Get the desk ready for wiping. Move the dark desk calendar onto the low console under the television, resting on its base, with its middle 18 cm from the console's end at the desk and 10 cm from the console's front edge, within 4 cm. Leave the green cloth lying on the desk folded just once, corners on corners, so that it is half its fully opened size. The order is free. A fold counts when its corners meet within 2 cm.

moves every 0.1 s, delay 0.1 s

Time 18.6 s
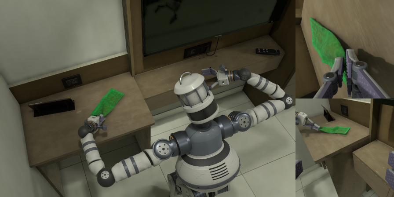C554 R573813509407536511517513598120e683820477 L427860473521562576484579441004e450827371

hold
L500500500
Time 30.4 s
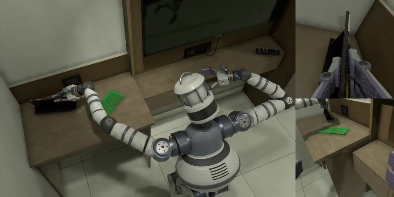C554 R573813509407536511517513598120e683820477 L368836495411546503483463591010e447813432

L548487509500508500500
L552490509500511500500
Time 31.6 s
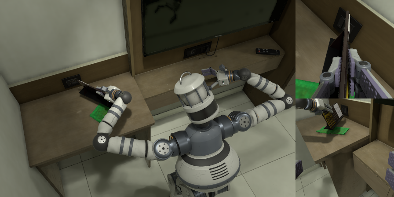C554 R573813509407536511517513598120e683820477 L432832504433546558545463581010e442811409

L551500505500519500500e499503498
L551500505500519500500
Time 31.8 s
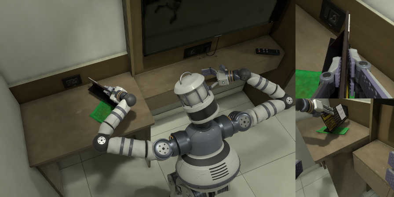C554 R573813509407536511517513598120e683820477 L443831505442546567556463574010e442811409

L551500505500519500500
L552500506500519500500
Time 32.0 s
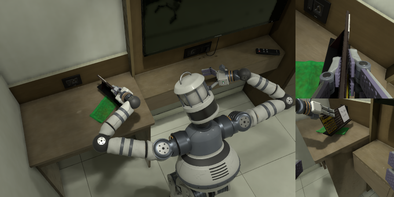C554 R573813509407536511517513598120e683820477 L454832506451546574566463566010e442811409

L551500505500519499500
L549500506500519500500
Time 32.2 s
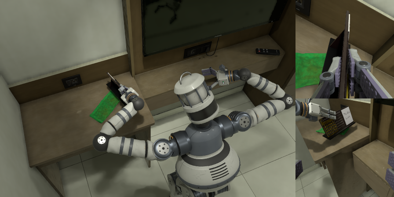C554 R573813509407536511517513598120e683820477 L464832508462546580574463557010e442811410

L545500507500519500500
L541501509500519500500
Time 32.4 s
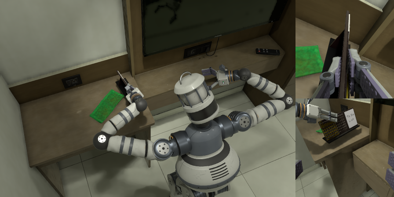C554 R573813509407536511517513598120e683820477 L474832509473547584581463546010e443810412

L535501511500519500500
L528502513500519500500
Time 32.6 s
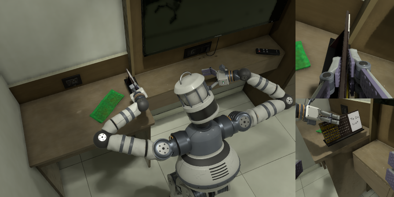C554 R573813509407536511517513598120e683820477 L481832512485547587586464535011e443810413

L523502515500519499500
L520502516501519499500
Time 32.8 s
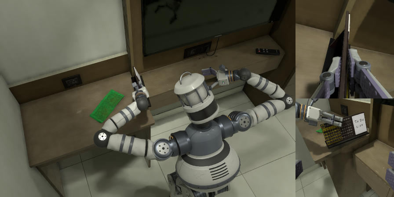C554 R573813509407536512517513598120e683820477 L486833515497547588590463523011e443810414

L519502516501519500500
L518502516501519500500
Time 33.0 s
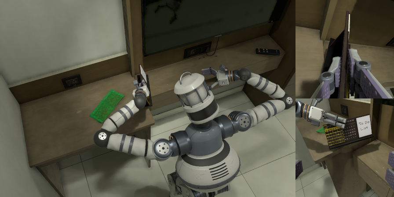C554 R573813509407536512517513598120e683820477 L491834518510547588593463509011e443810415

L518502516500518500500
L517502515500518500500
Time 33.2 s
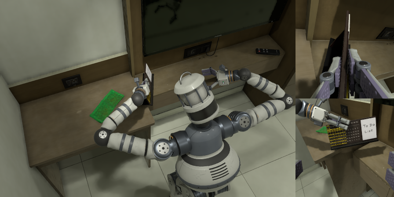C554 R573813509407536512517513598120e683820477 L494834522522548585593463497011e443810417

L518502516501518500500
L517502517501518500500e504501518
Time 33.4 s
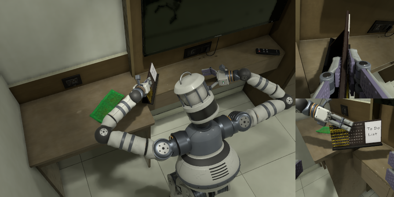C554 R573813509407536512517513598120e683820477 L498835525533548581592463484011e444809421

L517502518501518500500
L518505523501518499500
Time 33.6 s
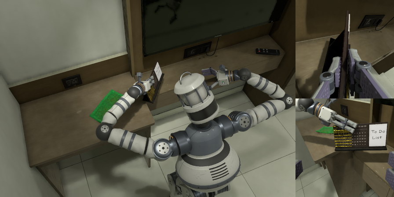C554 R573813509407536512517513598120e683820477 L502835529544548576588463471011e445810425

L519511529501517499500
L520517536501515500500
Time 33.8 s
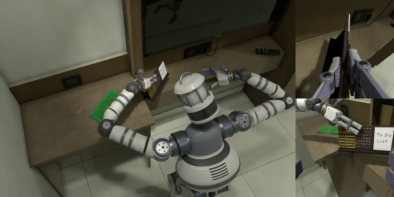C554 R573813509407536512517513598120e683820477 L506838535555548569584463460011e448813433

L520521540501513500500
L517523541501511500500
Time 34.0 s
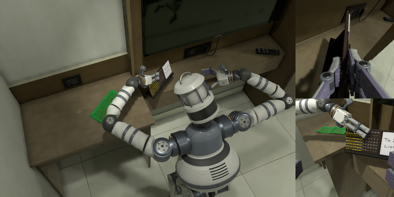C554 R573813509407536512517513598120e683820477 L511842544562548562579463451010e453819444

L514524539501509500500
L507522531501505500500
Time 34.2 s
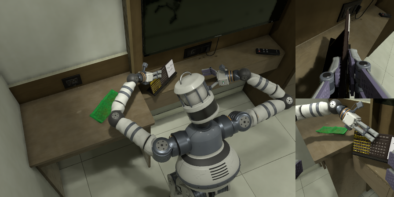C554 R573813509407536512517513598120e683820477 L514847552567548557574463444010e460824453

L500517522501501500500
L497509511
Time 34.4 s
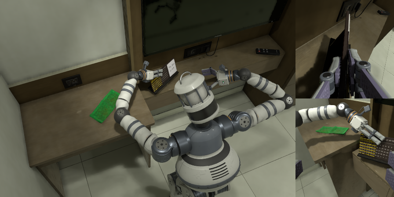C554 R573813509407536512517513598120e683820477 L514851557568547556573463443010e464827458

L498504504
hold
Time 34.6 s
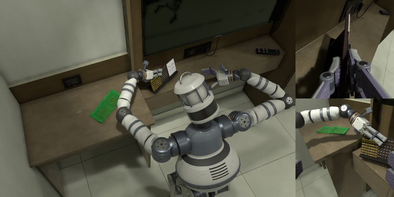C554 R573813509407536512517513598120e683820477 L514852558567547557574463443010e465827458

L500500500
L500500501
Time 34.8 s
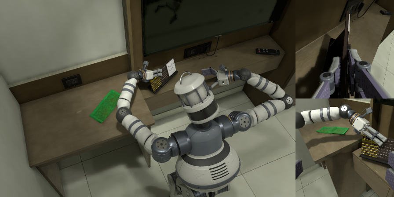C554 R573813509407536512517513598120e683820477 L514852558567547557574463443010e465827458

L497505507500500499500
L495511513
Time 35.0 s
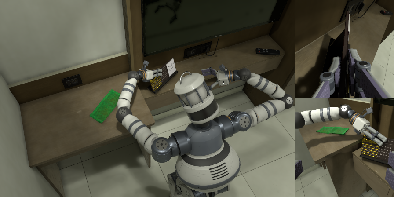C554 R573813509407536512517513598120e683820477 L513853559567547557574463443010e466828459

L496512513501500499500
L497510508
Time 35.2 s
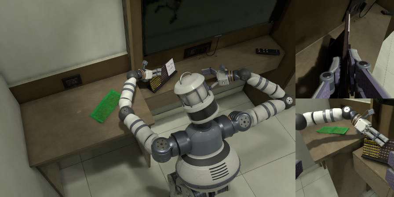C554 R573813509407536512517513598120e683820477 L512856562568546557573462443010e470830462

L499509504
L500507502
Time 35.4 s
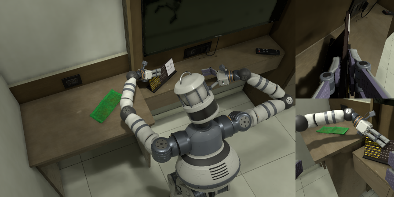C554 R573813509407536512517513598120e683820477 L512858563568546557573463443011e471831462

L500505501
hold
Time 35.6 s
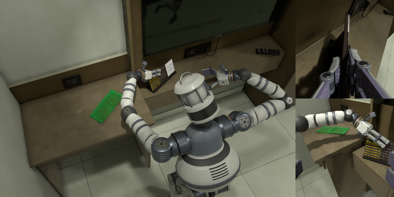C554 R573813509407536512517513598120e683820477 L512858563568546557573462443011e471831463

hold
L501502500500500500500
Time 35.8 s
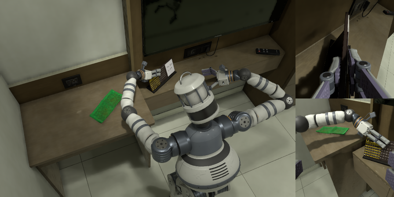C554 R573813509407536512517513598120e683820477 L512858563568546557573462443011e471831463

hold
hold
L500500500500500500500
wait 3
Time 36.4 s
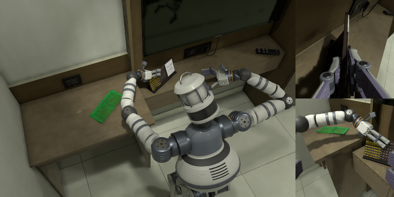C554 R573813509407536512517513598120e683820477 L512858563568546557573462443010e472831463

L500500500500500500531
hold
hold
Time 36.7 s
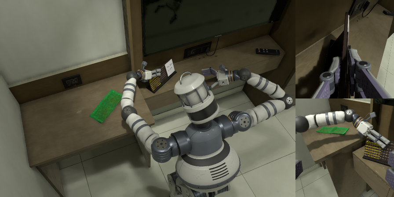C554 R573813509407536512517513598120e683820477 L512858563568546557573462443010e472831463

hold
hold
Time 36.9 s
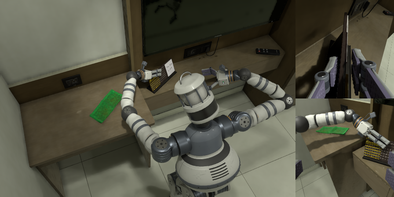C554 R573813509407536512517513598120e683820477 L512858563568546557573462443041e472831463

hold
hold
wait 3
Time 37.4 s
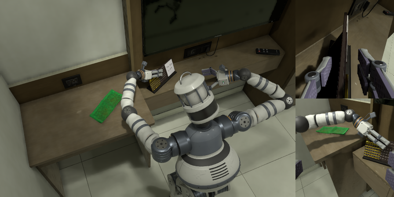C554 R573813509407536511517513598120e683820477 L512858563568546557573462443042e472831463

hold
L494494496
L486487491500500501500
L476479485
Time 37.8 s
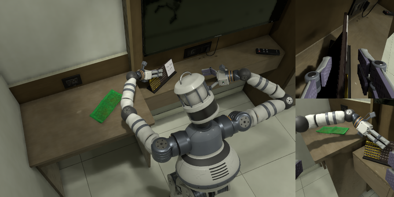C554 R573813509407536511517513598120e683820477 L510857562568546557573462443042e469830461

L469472480
L466468477
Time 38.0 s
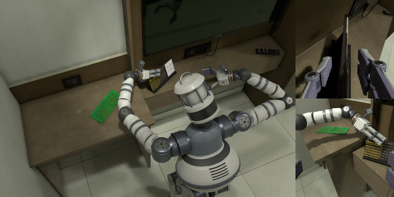C554 R573813509407536511517513598120e683820477 L504852559567547557574463444042e464827457

L466469476
L471475480500501500500
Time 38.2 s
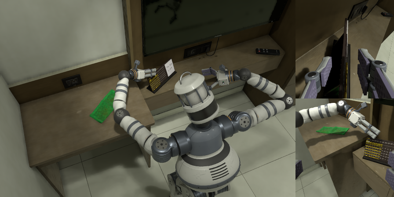C554 R573813509407536511517513598120e683820477 L497845553567547557574463444042e459824452

L479482485
L489490492
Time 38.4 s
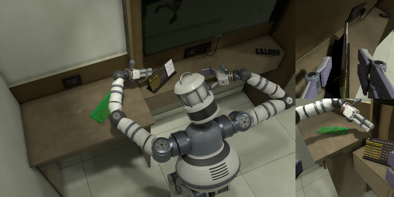C554 R573813509407536511517513598120e683820477 L491840549567547557574463443042e456823449

L496496497
hold
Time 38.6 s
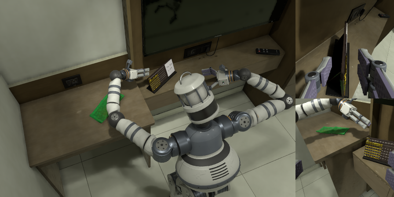C554 R573813509407536511517513598120e683820477 L489838548568547557573463443042e456822448

hold
L500500500
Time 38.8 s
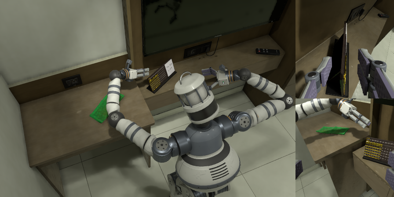C554 R573813509407536511517513598120e683820477 L489838548568547557573463443042e456822448

hold
hold
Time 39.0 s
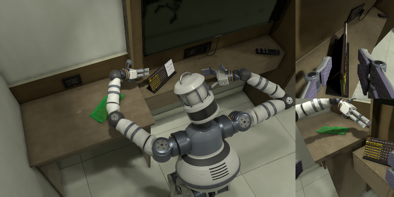C554 R573813509407536511517513598120e683820477 L489838548568547557573463443042e456822449

hold
hold
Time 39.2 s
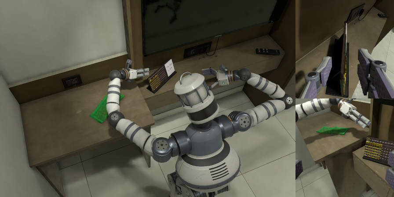C554 R573813509407536511517513598120e683820477 L489838548568547557573463443042e456822449

hold
hold
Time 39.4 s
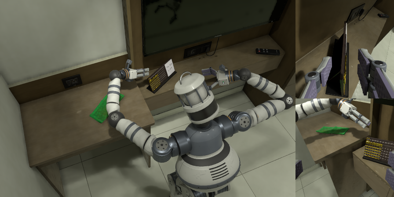C554 R573813509407536512517513598120e683820477 L489838548568547557573463443042e456822449

done
